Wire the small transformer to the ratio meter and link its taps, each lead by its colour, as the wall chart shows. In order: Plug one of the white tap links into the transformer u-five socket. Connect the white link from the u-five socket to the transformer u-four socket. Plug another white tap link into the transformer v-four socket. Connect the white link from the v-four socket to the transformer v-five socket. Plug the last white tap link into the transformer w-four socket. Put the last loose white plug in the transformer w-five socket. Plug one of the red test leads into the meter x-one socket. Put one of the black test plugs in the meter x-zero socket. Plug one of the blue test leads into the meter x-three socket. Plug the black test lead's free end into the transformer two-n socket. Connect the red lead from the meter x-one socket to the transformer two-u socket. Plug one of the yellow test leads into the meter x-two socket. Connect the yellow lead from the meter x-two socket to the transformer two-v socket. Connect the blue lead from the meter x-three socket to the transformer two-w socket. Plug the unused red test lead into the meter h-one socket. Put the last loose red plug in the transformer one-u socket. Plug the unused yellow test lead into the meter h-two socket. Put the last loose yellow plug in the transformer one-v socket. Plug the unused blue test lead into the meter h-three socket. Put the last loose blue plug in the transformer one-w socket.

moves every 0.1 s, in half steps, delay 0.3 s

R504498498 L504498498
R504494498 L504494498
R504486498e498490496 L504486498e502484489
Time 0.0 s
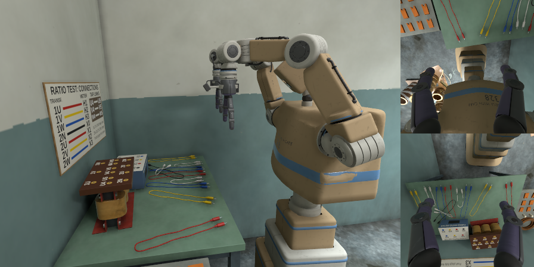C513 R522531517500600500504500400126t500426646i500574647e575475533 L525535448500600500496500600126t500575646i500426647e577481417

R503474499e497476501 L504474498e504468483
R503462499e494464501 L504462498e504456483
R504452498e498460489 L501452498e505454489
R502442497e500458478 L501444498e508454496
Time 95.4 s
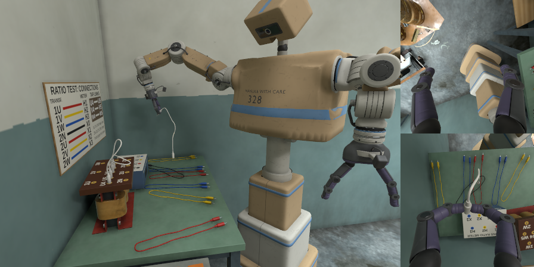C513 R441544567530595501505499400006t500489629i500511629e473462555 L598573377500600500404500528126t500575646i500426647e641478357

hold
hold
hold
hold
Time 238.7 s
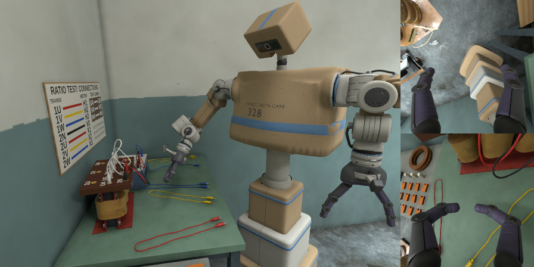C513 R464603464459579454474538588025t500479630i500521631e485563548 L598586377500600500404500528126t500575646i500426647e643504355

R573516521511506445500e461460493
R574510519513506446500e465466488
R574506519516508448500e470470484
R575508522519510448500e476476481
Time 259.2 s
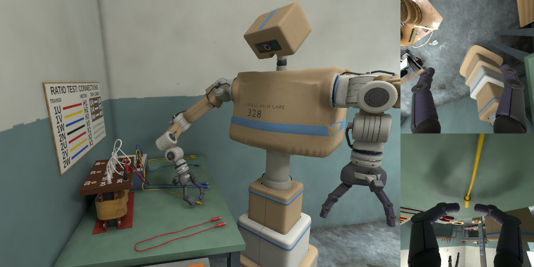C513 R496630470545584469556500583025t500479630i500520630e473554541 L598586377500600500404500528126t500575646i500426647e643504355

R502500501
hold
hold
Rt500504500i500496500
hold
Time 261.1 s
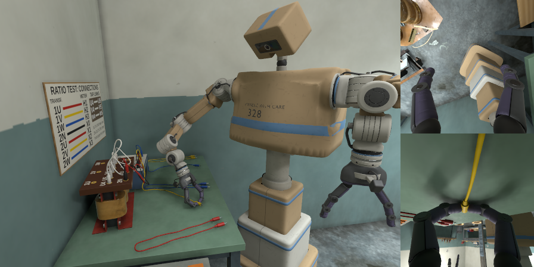C513 R496632470545584469557500582007t500484629i500508630e473555541 L598586377500600501404500528126t500575646i500426647e643504355

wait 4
R502494501
R502488501
R499476502
R497462501
R491446503497498505500
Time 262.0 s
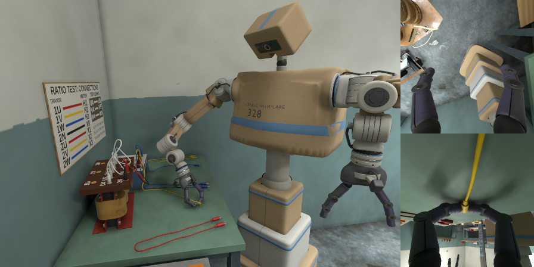C513 R496631470545584469557500582007t500484629i500508630e473555541 L598586377500600500404500528126t500575646i500426647e643504355

R478432504493494510500
R462420506487492515500t500508496i500489493
R448412505482488522500t500510494i500486491
R436406509482486529500t500512493i500484489
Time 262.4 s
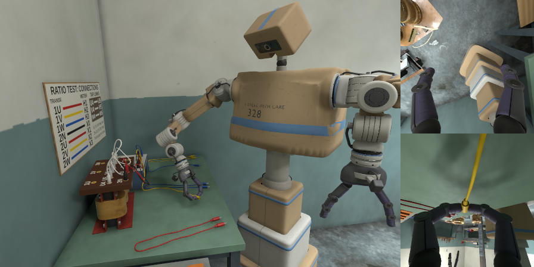C513 R494620470542585468555504583007t500484629i500508630e470549544 L598586377500600501404500528126t500575646i500426647e643504355

R427406511482486534500t500513492i500482487
R427414508482484536500t500515491i500479485
R427424508484484540500t500516489i500477482
R434440508491484542500
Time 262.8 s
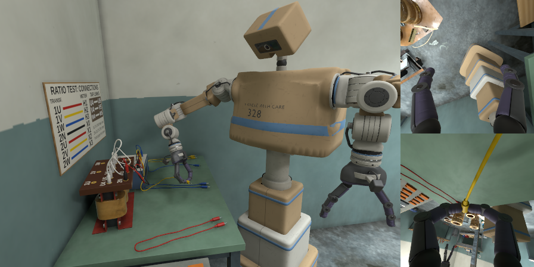C513 R480602471528587460544525586007t500484629i500508630e467537552 L598586377500600501404500528126t500575646i500426647e643504355

R439452507493482546500t500517490i500477483
R442462506496480548500t500513493i500481488
R447468507500480549500t500510495i500486492
R449468507502480550500t500509495i500487492
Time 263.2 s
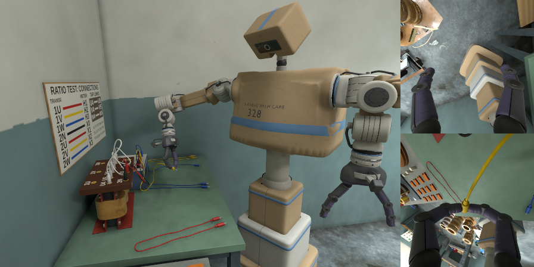C513 R466589472508589455526542587007t500485629i500508630e466529556 L598586377500600500404500528126t500575646i500426647e643504355

R449468507505480549500i500485491e496480502
R448466508505480549500i500487492
R450464509507482551500
R450464509509486550500i500486491
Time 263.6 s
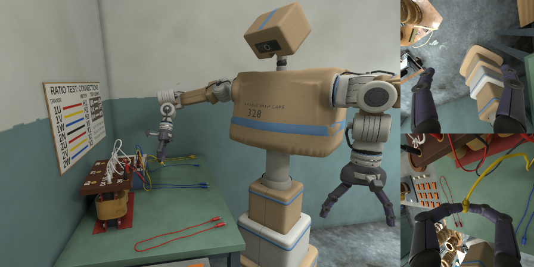C513 R454583474484587454496546589007t500485630i500508631e466525558 L598586377500600500404500528126t500575646i500426647e643504355

R447460507509488550500t500511493i500483489
R446458504512490550500t500513492i500481487
R447460507514494551500t500515491i500479485e492500487
R449468507513498548500t500516490i500476483e493504485
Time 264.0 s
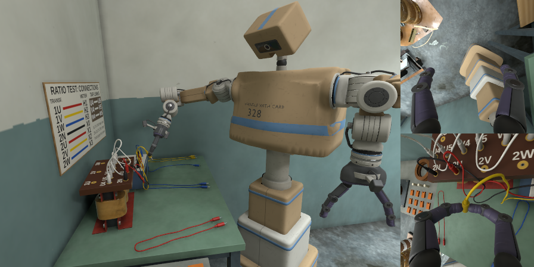C513 R442575475459579455470534589007t500485630i500508631e466522559 L598586377500600500404500528126t500575646i500426647e643504355

R452478506513502545500t500518488i500474480e494514484
R456490501511504537500
R462502496509504526500
R468514493505502513500
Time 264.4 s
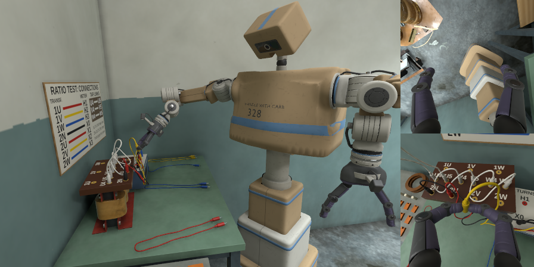C513 R428568476432562461457510590006t500485630i500508631e464523556 L598586377500600500404500528126t500575646i500426647e643504355

R474522492503500507500
R480524494
R487522494499500502500
R493514495
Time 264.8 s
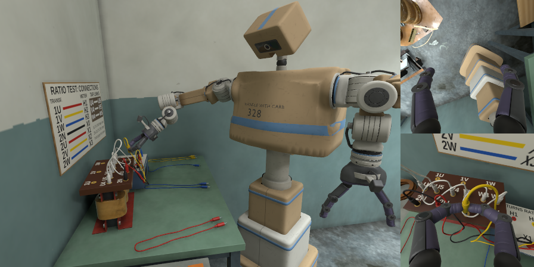C513 R420570475425556465458500591006t500485630i500508631e465526555 L598586377500600500404500528126t500575646i500426647e643504355

R498508499
R500502500t500516489i500476482
Rt500513492i500480487
Rt500509494i500486491
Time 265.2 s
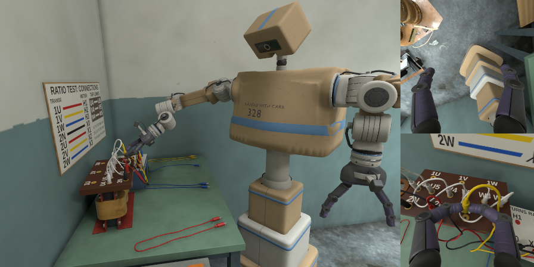C513 R417574474424555466458499591006t500485630i500509631e466528557 L598586377500600500404500528126t500575646i500426647e643504355

Rt500508495i500487492
hold
hold
R504500501499500502500
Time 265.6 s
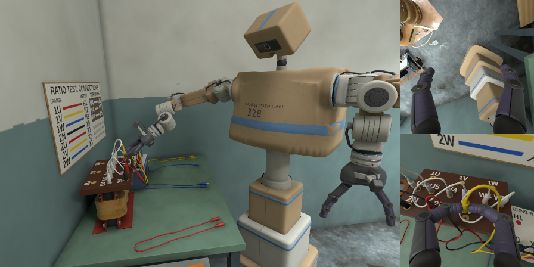C513 R417575474424555465458500591007t500485630i500508631e466527557 L598586377500600500404500528126t500575646i500426647e643504355

R506504502498500506500
R508506503499500509500
R509504504498500511500t500509495i500485491
R499478494490502515500t500511493i500483488
R486432464469506517500t500509495i500485491
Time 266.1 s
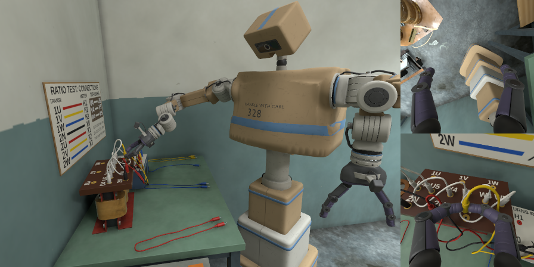C513 R417576474423553465458499591007t500485630i500508631e467528559 L598586377500600500404500528126t500575646i500426647e643504355

R486420447467502516500i500486491
R509520504507496507500
R525592551531496497500e484460484 Le498500499
R520574545e478440461
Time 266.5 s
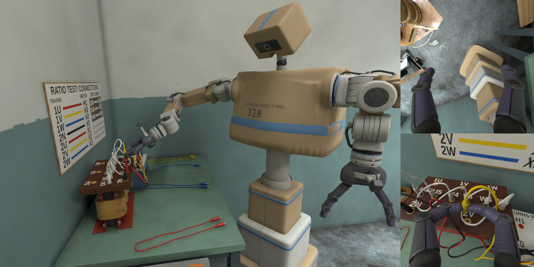C513 R417570471418543462460505592007t500485630i500508631e466526559 L598586377500600500404500528126t500575646i500426647e643504355

R507534522508500498500t500510494i500484489
R501526513t500508495i500487491
R504518505t500509495i500486491
R507514505t500510495i500485491
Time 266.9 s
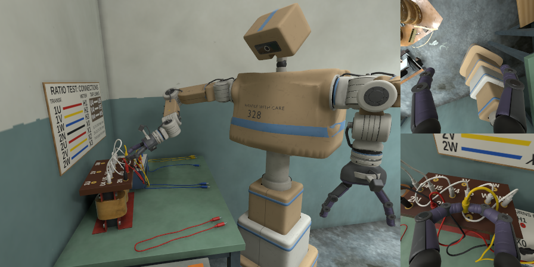C513 R419578474419545464458498591007t500485630i500508631e462516552 L598586377500600500404500528126t500575646i500426647e643504355

R505518503t500512494i500482489
R502514501t500513492i500479486
R503514502500500500500t500515491i500477484
R503516502t500516490i500475482
